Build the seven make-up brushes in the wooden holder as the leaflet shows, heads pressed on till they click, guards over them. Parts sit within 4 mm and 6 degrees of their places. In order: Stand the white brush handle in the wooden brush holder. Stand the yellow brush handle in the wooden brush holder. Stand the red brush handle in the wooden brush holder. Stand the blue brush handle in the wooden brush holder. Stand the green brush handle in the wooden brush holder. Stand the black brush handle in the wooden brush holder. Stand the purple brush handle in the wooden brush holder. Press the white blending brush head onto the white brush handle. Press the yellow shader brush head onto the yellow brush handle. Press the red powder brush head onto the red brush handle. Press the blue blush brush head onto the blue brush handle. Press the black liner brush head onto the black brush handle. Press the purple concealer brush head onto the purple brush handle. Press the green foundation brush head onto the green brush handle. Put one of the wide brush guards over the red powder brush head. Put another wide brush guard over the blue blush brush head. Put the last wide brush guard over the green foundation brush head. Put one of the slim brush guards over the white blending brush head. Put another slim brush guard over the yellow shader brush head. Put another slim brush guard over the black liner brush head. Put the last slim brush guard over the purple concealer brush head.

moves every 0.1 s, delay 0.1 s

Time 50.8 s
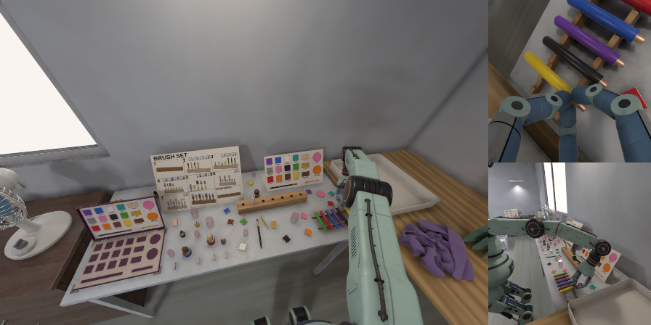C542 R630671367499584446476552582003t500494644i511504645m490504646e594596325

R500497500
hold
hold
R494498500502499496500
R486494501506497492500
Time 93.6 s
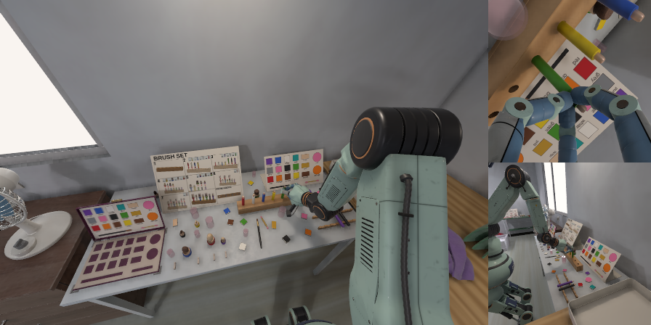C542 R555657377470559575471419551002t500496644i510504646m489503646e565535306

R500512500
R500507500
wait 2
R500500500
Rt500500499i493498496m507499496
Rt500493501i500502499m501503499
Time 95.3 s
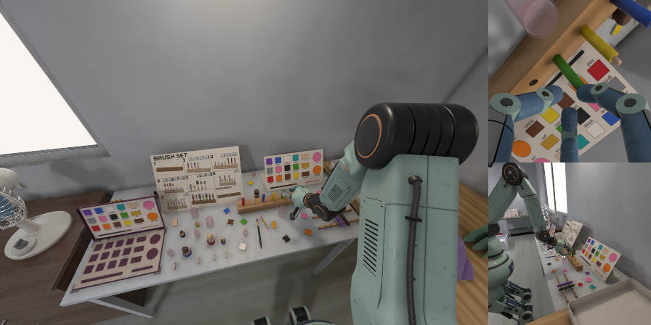C542 R560656372480569570459430558018t500483646i515508646m485508647e562530300

R522497497487503485500
R524498498487504485500
R524499498486504487500
R526499499486505487500
R528500499485505488500
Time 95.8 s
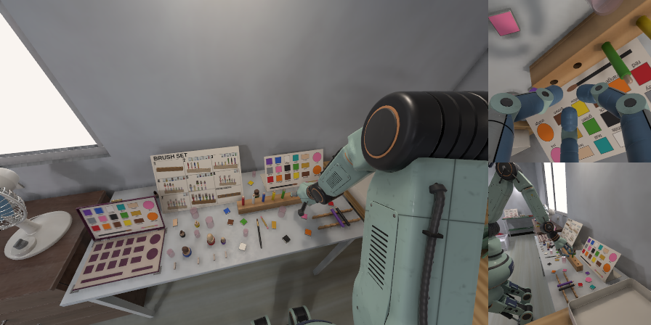C542 R574655370504586551449458575018t500483646i515508646m485508647e560526296

R527501499484505490500
R528500500483506492500
R528501500483507493500
R528503500483507494500
R528503501482507495500
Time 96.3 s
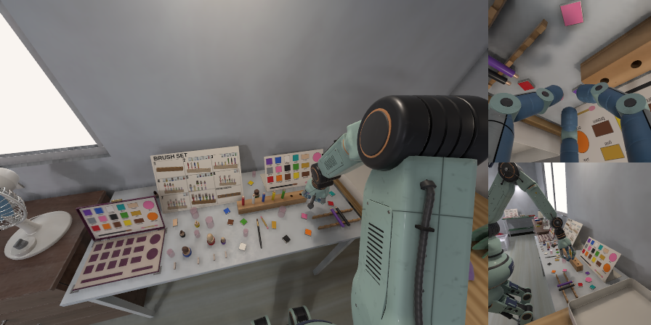C542 R589657368522595522453491588018t500483646i515508646m485508647e562531301

R527504501482507497500
R528505500482508498500
R527506499483508500500
R527506500483508501500
R527507500483508503500
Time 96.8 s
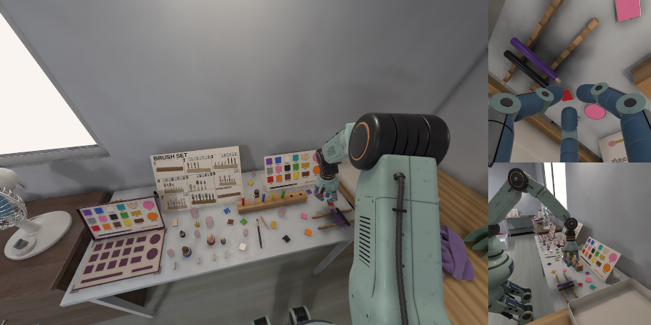C542 R602659367525596490464519591018t500483646i515508646m485508647e568541310

R527509500484509504500
R526511500485509505500
R524512500485508507500
R521514501486507509500
R518516500488506509500
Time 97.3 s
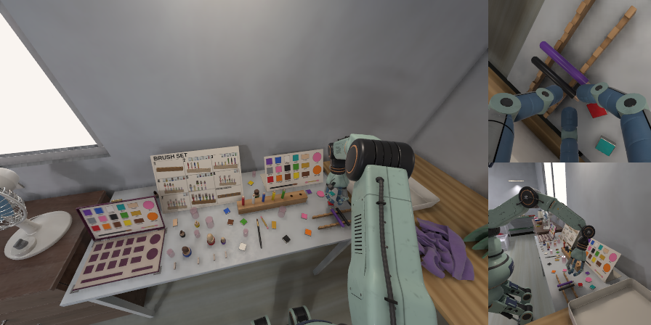C542 R616663366512590458475543587018t500483646i515508646m485508647e581563322

R511516499491504507500
R505515500495502504500
R501509500498501502500
hold
hold
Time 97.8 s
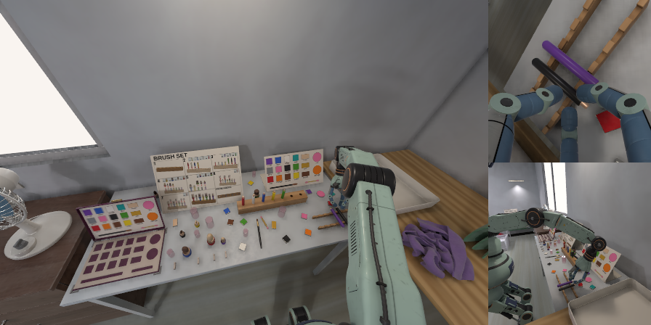C542 R621671366499584446475552581018t500483646i515508646m485508647e589585326

R503507500
R506513499500499499500
R505513499
R502510500
R501508500
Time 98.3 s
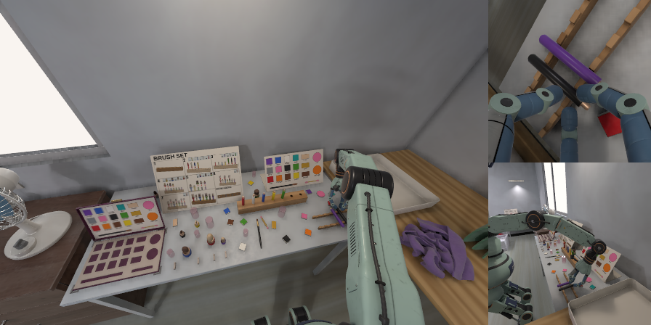C542 R622675365500584446475553581018t500483646i515508646m485508647e590588326

R500507500
hold
R500501500
Rt500504500i496498500m505498500
hold
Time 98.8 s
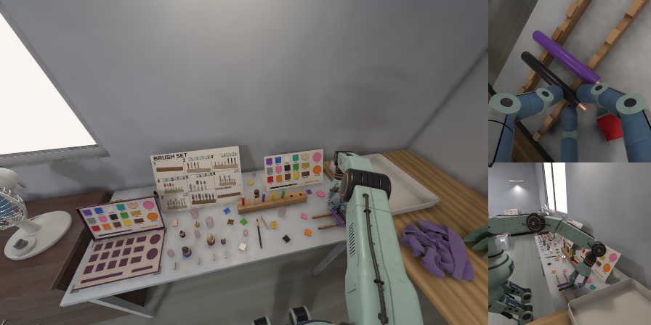C542 R622677365500584446475552581018t500483646i515508646m485508647e590591326

Rt500504500i496498500m505497500
Rt500504500i500501499m501500499
Rt500504500i500501499
Rt500504500
Rt500501499i495498498m505497498
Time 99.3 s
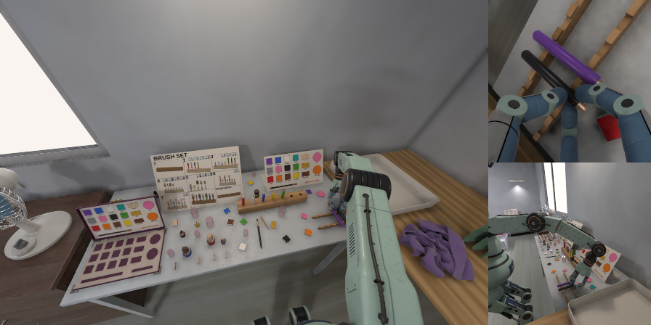C542 R622677365500584446475552581012t500489646i514507647m487507647e590591326

Rt500503497i491495496m509494496
Ri491495496m509495496
Rt500503498m508497497
Ri493498497m507499497
R500497500
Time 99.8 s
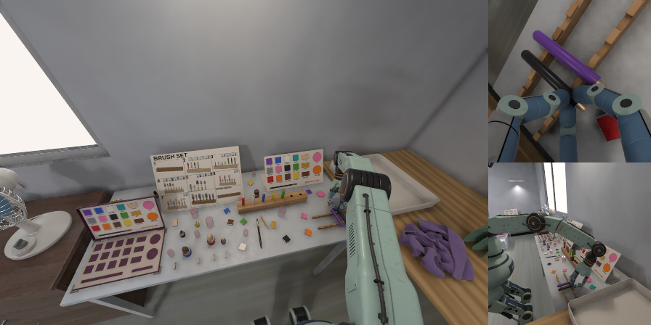C542 R622677365500584446475552581006t500491644i512505646m489504646e590591326

R500493500t500501500m507500497
R500488500i493498497m507498497
R500485500t500501500i492497497m508498497
R500486500t500502499i491497496m509497496
R500488500t500503498i490496495m510497495
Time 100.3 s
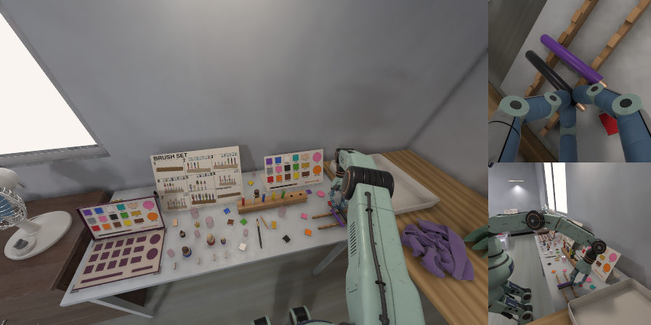C542 R622672365500584446475552581004t500493644i511504645m490503646e590586326

R500493499t500504498i492497496m509496495
hold
Rt500499503i500501503m501500502
R500500501t500500503
Rt500501502i499500502m502499501
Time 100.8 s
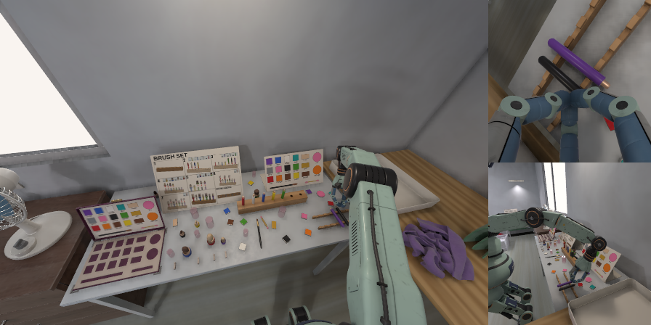C542 R622669365500584446475552581000t500493645i507504645m493504645e589584325

Rt500504500i496498500m504498500
R501498501t500494500i504502500m496503500
R504492509503500499500t500491499i506503499m493504499
R506484516506500497500
R502475512506500498500t500495500
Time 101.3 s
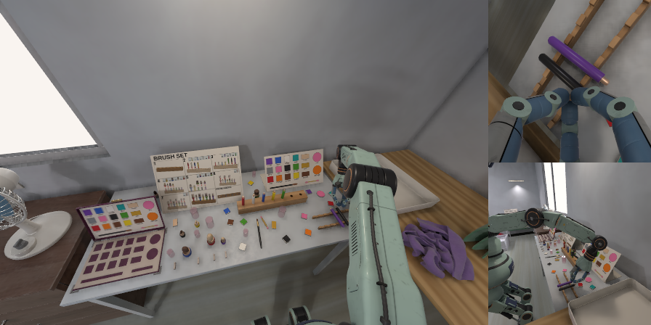C542 R623668367501585447475551582006t500489647i510506647m491506647e590585325

R497475502m498501500
R493498492497501501500
R491523486493501502500
R493530489494500502500
R497523495
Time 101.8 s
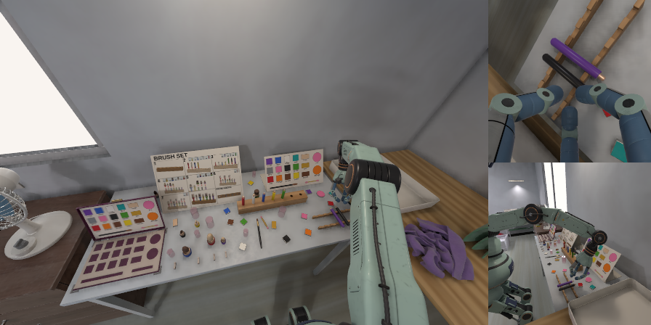C542 R621666366500584446476552582016t500484647i514508646m486508647e588583325

R500513499
hold
R500500500
hold
hold
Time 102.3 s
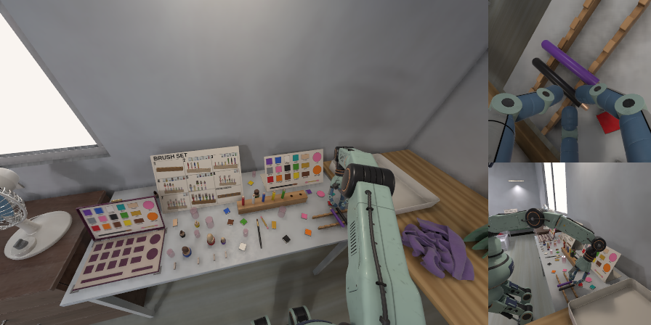C542 R621671365500584446475553581016t500484647i514508646m486508647e589585326

R503506500500501501500t500498500i502501500m498501500
R506512500500502501500
R505513500500502501500
R502509501500501500500
R500507500
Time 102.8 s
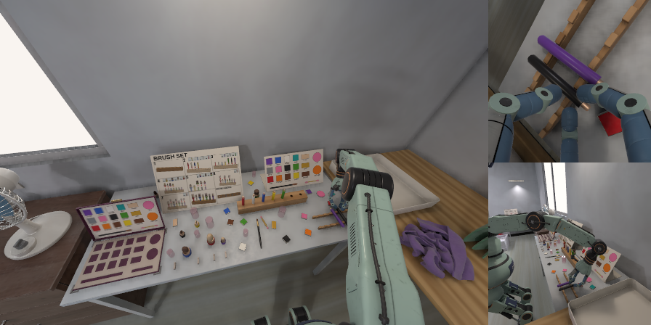C542 R622675365498584446476552582019t500482647i515509646m484509647e590590326

R500506500
hold
hold
Rt500505500i496498500m504497500
hold
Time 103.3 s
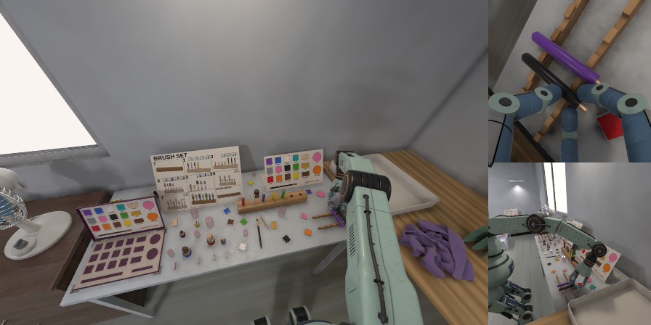C542 R622677366498584446477552582020t500482647i516509646m484509647e591592326

Rt500505500m505498500
Rt500505500i496498500m505498500
Rt500505500i500501500m501500500
Rt500505500i500501500
R500501500
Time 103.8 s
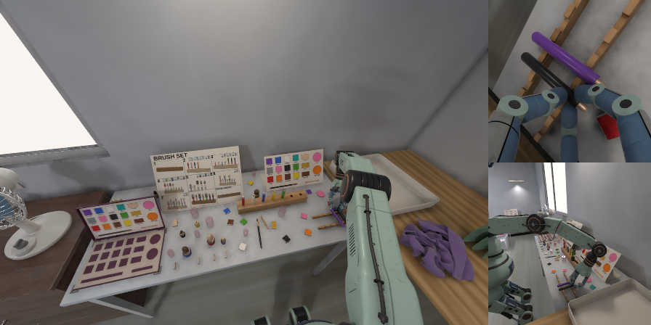C542 R622677366498584446477552582010t500490647i513507647m487507648e591592326

Rt500503498i493496497m508496497
Rt500505496i490495495m510495495
Ri491495496
R500500500m508497496
R500498500t500503499
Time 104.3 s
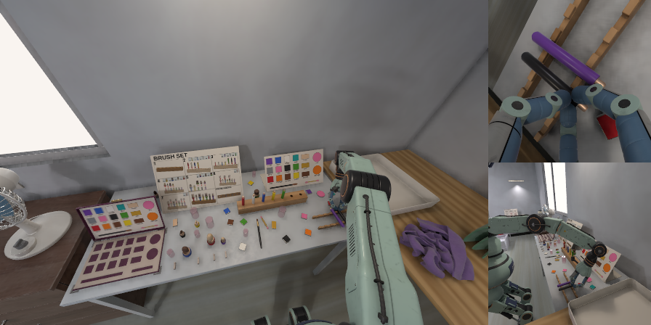C542 R622677366498584446477553582004t500493645i511504646m490504646e591592326

R500494500i492499497m508498497
R500489500i492498496m509497496
R500486500t500503499i491497496
R500485500t500504498i490496495m511496495
R500487500i489496495m512495494
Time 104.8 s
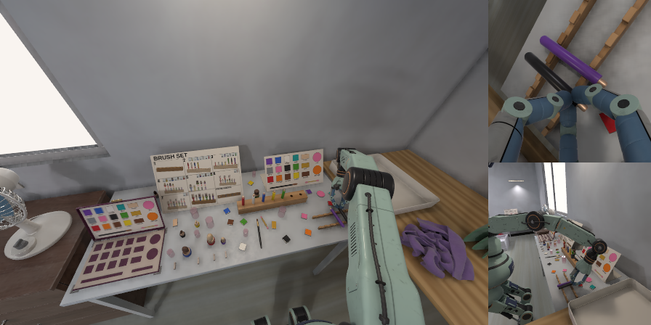C542 R622671366498584446477552582002t500495645i511504646m490504646e590587326

R500492500i488496494
R500497500t500504498
hold
hold
R497498500502499496500
R493495501506498492500
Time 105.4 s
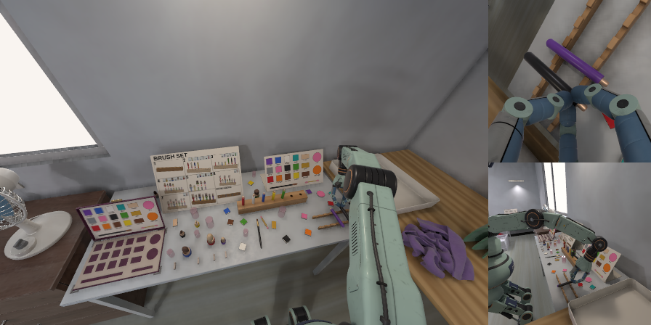C542 R622669365499584446477552582002t500495645i511504646m490503646e589583325

R487490502510496489500
R482487502512494489500
R479484502514493490500
R478483502515493491500
R477483502516494493500
